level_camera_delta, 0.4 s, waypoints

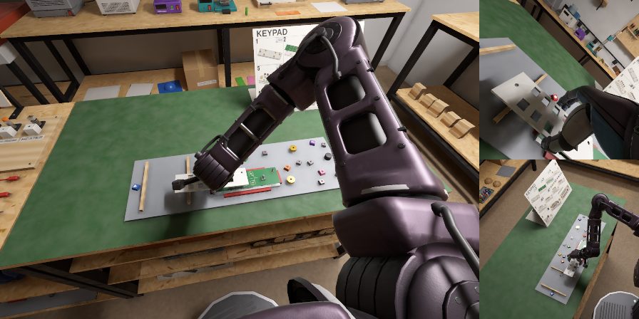R -76 497 324, 0 100 0, -17 0 99, 53, tips 13 5 104, 20 71 105, 5 71 105, -8 34 48, -18 34 43. Base. Head -24 52. Camera 557, 0 78 62, 100 0 0

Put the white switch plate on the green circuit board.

R577499517500500500485t501513499i500494500m500494500r499501499l500501499 B500500500 E501500
